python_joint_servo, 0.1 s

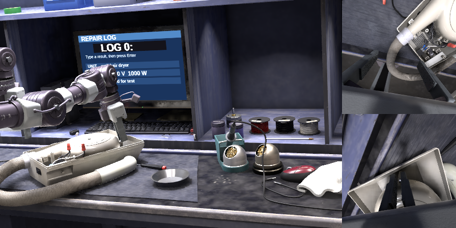R joints 76 9 -4 25 -9 -92 46, 752 -324 981, 14 -13 -98, -71 -71 0, 11. L joints 134 -14 -134 83 -37 48 -167, 508 -79 1078, 0 0 -100, 0 -100 0, 104. Torso joints 735. Camera -829 -1183 1507, 89 38 -24, 37 -92 -10
right.servo_j([1.328, 0.161, -0.072, 0.440, -0.153, -1.610, 0.809])
right.gripper.move(0.011)
left.servo_j([2.334, -0.248, -2.338, 1.443, -0.648, 0.837, -2.909])
left.gripper.move(0.104)
torso.move(0.735)

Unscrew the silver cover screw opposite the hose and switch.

right.servo_j([1.314, 0.138, -0.177, 0.464, 0.036, -1.630, 1.009])
